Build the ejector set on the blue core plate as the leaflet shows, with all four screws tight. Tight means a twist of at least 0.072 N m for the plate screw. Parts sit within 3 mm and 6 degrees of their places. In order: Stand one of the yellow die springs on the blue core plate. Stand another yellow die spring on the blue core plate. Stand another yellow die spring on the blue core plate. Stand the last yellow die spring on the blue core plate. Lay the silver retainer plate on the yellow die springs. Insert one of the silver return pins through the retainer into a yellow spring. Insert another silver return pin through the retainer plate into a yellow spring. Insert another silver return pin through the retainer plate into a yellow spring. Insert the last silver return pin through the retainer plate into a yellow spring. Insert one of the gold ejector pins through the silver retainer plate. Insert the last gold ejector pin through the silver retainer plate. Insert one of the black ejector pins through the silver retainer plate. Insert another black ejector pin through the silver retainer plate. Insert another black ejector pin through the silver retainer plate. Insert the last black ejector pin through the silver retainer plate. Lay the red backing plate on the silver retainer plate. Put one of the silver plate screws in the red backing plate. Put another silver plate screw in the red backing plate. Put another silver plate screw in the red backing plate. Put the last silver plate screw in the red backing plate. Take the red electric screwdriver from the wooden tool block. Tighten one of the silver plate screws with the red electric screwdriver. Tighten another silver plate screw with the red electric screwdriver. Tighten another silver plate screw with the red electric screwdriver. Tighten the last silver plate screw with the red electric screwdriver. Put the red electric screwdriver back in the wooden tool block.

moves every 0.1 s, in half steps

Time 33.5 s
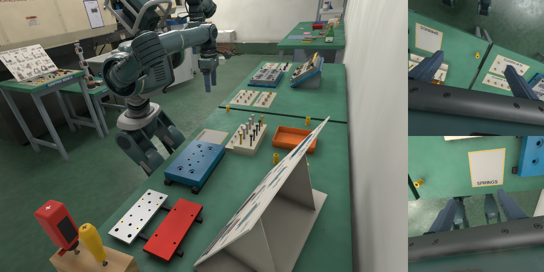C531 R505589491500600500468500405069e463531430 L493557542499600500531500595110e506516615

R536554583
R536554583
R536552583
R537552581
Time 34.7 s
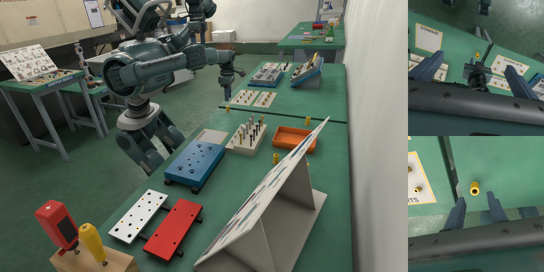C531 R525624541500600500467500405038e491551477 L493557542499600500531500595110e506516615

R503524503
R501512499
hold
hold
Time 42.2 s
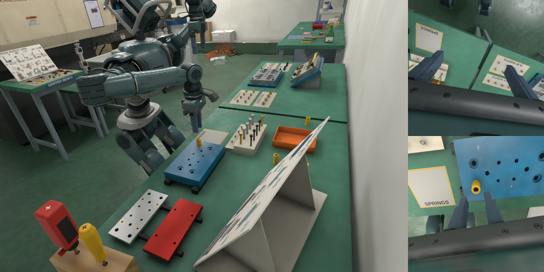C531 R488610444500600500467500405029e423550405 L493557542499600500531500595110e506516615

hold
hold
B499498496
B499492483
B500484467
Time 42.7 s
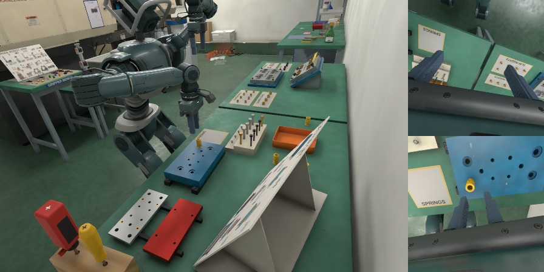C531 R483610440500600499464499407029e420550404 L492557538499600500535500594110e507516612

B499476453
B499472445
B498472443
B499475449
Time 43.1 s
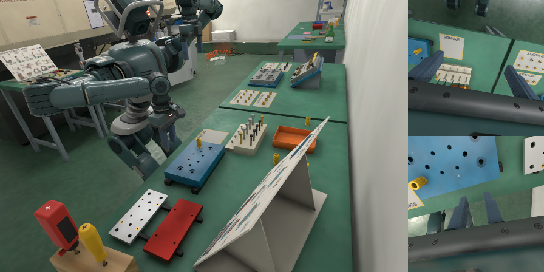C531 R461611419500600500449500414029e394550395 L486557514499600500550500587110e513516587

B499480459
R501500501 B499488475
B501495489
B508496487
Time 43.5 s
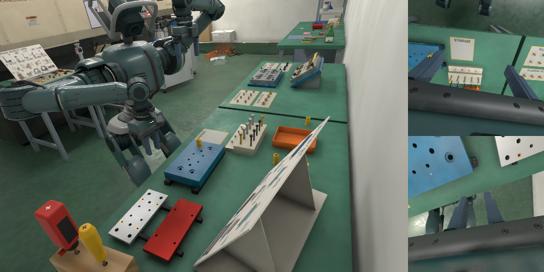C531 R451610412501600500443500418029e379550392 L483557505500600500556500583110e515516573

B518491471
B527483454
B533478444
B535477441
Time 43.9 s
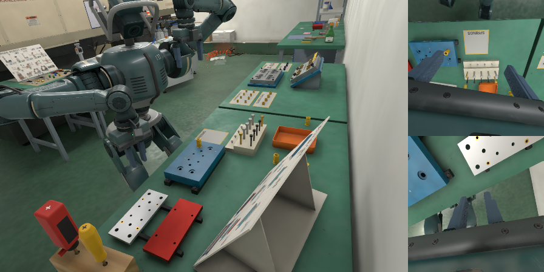C531 R440611394500600500432500427029e368550386 L485557481500600500567500574110e525516548

B532480446
B525484457
B515490473
hold
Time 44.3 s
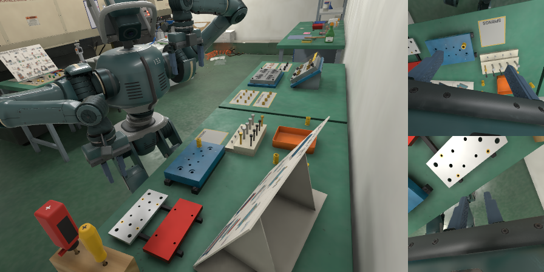C531 R430611380500600500424500435029e355550381 L484558462500600501575500566110e533516520

hold
hold
hold
hold
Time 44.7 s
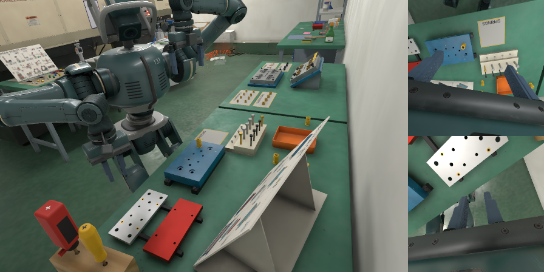C531 R430611381500600500424500435029e355550381 L484557464500600500575500566110e533516520

hold
hold
L507486502
L517478503
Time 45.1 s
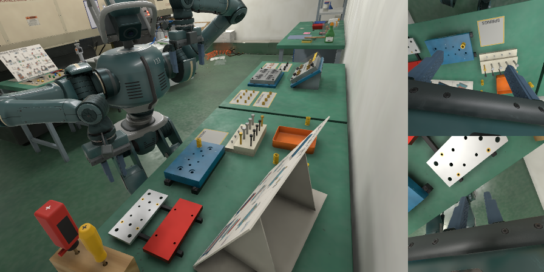C531 R430611381500600500424500435029e355550381 L485555464500600500575500566110e533516521

L542498507500494500500
L567524514500488500460
L584540517500486500460e531544554
L591546519500484500460
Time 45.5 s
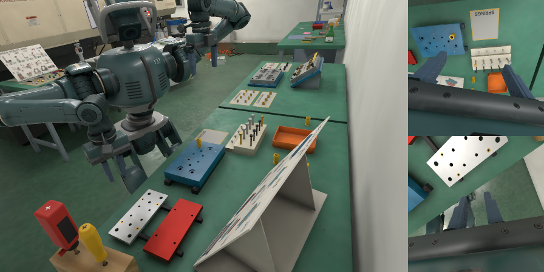C531 R430610381500600500424500435029e355550381 L501561467499600500569500572095e538523529

L593548520500486500460
L594548519500486500460
L594550519499484499460
L594548519500486497465e508544547
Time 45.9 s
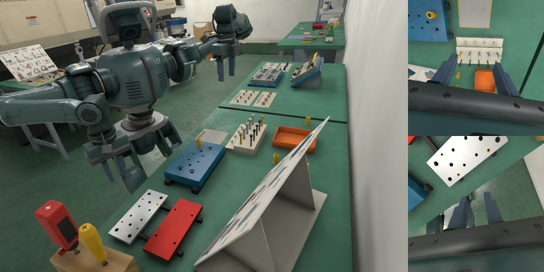C531 R430611381500600500424500435029e355550381 L522572472499600500560501580059e543536541

L594548519501486499500e504538543
L594548519500484500500
L596548518499484499500
L596548518500486497500
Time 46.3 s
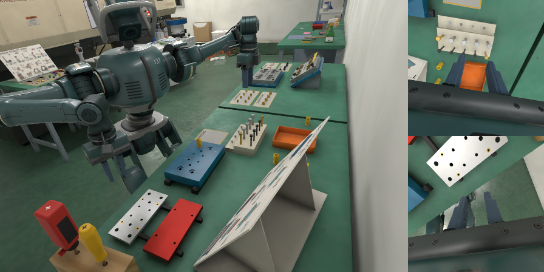C531 R430610381500600500424500435029e355550381 L543583477499600500550500586038e544545549

L594548516500486497500
L594548516499486499500
L596548518499486499500
L596546518500484500500
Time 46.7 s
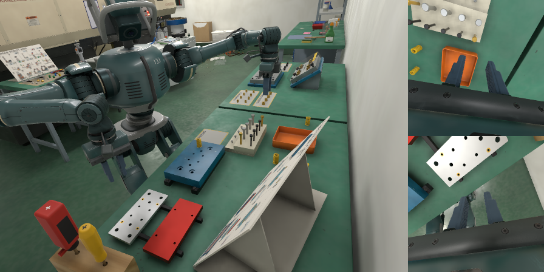C531 R430610381500600500424500435029e355550381 L564594481499600500541500591038e544551553

L596548518500484500500e503506494
L596548518499486499500
L597546516499486496500
L597548516500486497500
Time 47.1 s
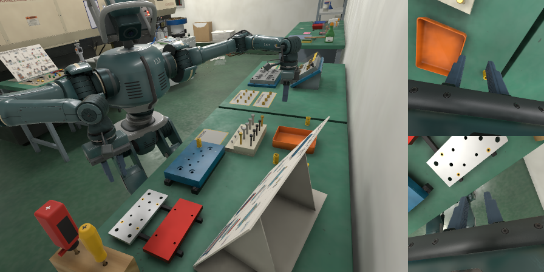C531 R430610381500600500424500435029e355550381 L585605486499600500530500595038e545553551

L597548516499486499500
L596546515499486499500
L589542513500486497500
L576536511500488497500
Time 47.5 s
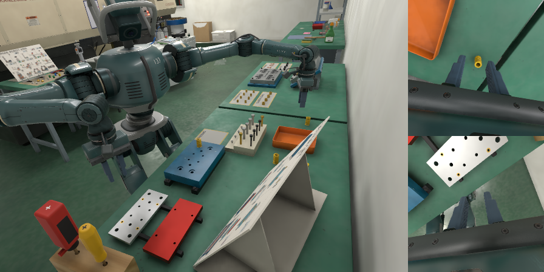C531 R430610381500600500424500435029e355550381 L605616490499600501520500598038e548556541

L552526506499490499500
L531518501499492499500
L523524498
L523536501
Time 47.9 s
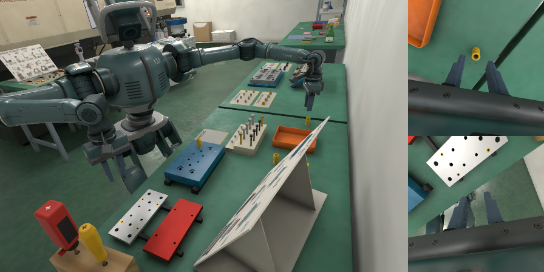C531 R430610381500600500424500435029e355550381 L612622492499600500515500599038e549559534

L514534501
L506524497
L501512499
hold
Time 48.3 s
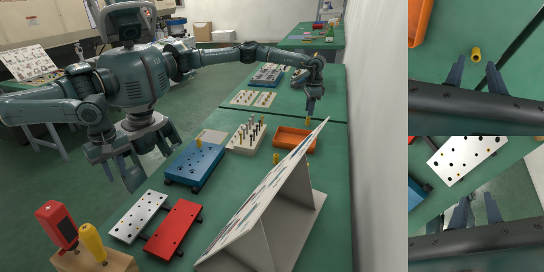C531 R430610381500600500424500435029e355550381 L613626492500600500515500599038e550561531

L500500500
hold
L500502500
L501512499
L501526499
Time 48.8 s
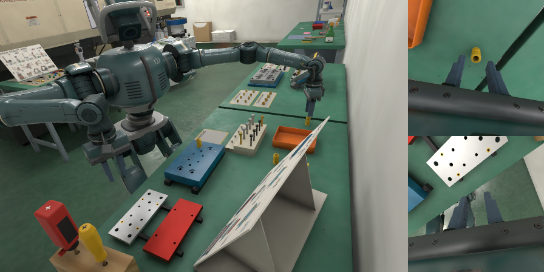C531 R430610381500600500424500435029e355550381 L613628491500600500515500599038e550562531

L501532499
L500534500
L500530500
L500524500
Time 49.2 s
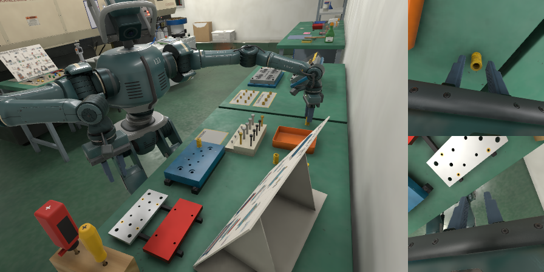C531 R430610381500600500424500435029e355550381 L613635491500600500515500599038e550565529

L500514500
hold
hold
L500500500500500500475
hold
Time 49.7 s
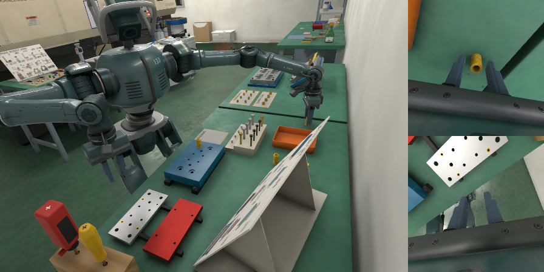C531 R430610381500600500424500435029e355550381 L613636491500600500515500599037e550566529

hold
hold
hold
hold
L500496500
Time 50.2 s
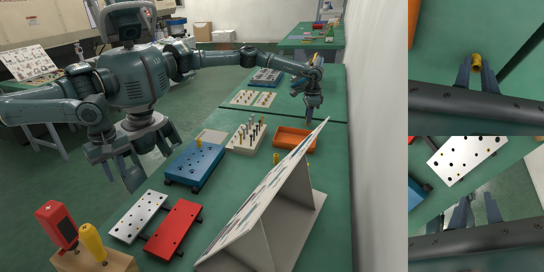C531 R430610381500600500424500435029e355550381 L613636492500600500515500599018e550566529

L500480500
L497458500
L486432494e498460521
L469416488
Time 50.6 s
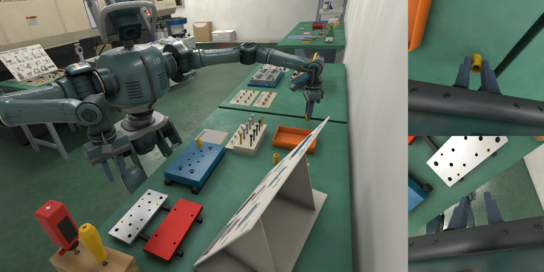C531 R430610381500600500424500435029e355549381 L612627491500600500515500599018e549561532

L444424475
L425444466
L411466460
L404482458
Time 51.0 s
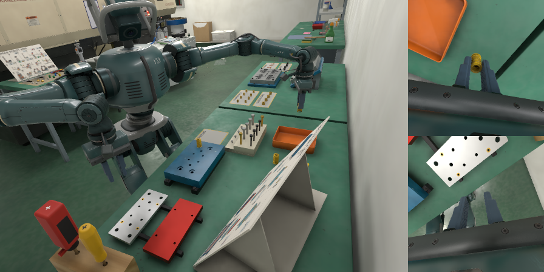C531 R430611381500600500424500435029e355549381 L597614484501600500515500599018e548555541

L403490457
L401492455e497492508
L401492455e497488503
L401492455e500490492
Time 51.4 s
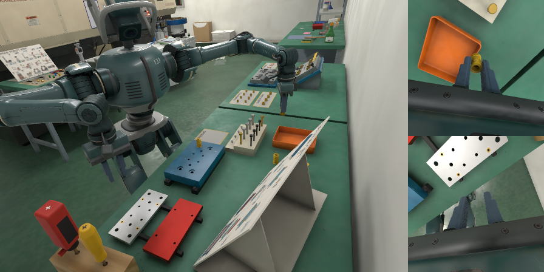C531 R430611381500600500424500435029e355550381 L575612474501600500515500599018e547553544

L401492455e502490485
L401492455e502486479
L403492457
L403492457
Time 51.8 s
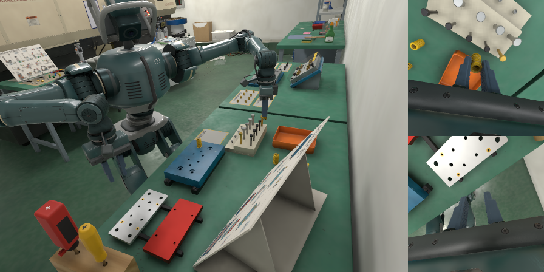C531 R430611381500600500424500435029e355550381 L554610464501600500515500599018e547550539

L403492457
L403490457
L404490455e498476442
L405492457e494474435
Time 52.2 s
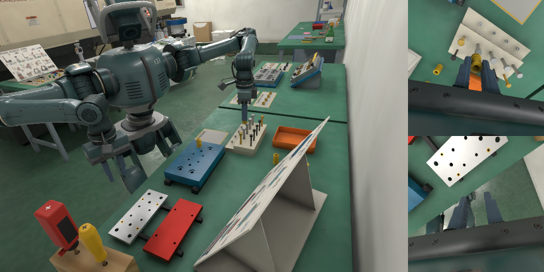C531 R430610381500600500424500435029e355550381 L532608454500600500515500599018e548546528

L404490458e490474430
L404492458
L403494457
L407502458
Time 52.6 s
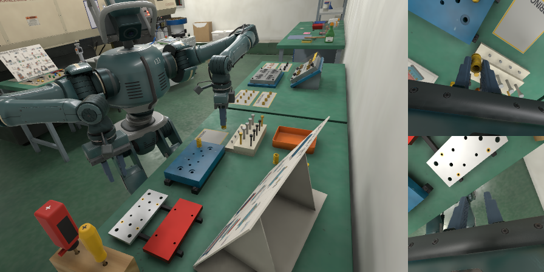C531 R430610381500600500424500435029e355550381 L510606444501600500515500599018e545541511

L425526466
L446548474
L471550486
L490542495
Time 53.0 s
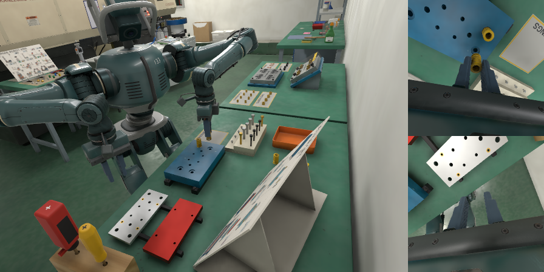C531 R430611381500600500424500435029e355550381 L498615438500600500515500599018e541544498

L499532499500500500500e500506494
L500526500e497506491
L500514500
hold
